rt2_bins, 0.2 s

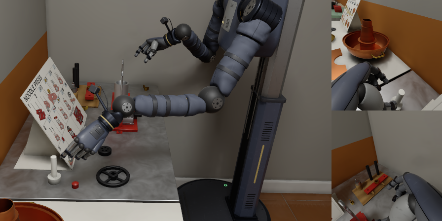R 445 -160 252, 60 30 -74, 45 -89 0, 50, tips 15 2 124, 15 91 126, 6 43 74, -9 40 65, -21 39 59. L 684 451 125, 66 -19 -73, -27 -96 0, 26, tips 15 -19 124, 16 -75 125, 6 -43 75, -10 -40 66, -21 -39 60. Base. Camera 525 1421 738, -12 -90 -42, -99 9 9

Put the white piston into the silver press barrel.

0 128 128 128 128 128 128 122 128 128 128 128 128 128 128 128 128 128 128 128 128 128 128 142 126 117 128 128 128 207 128 124 128 127 132 128 128 128 128 128 128 128 128 128 128 128 128 128
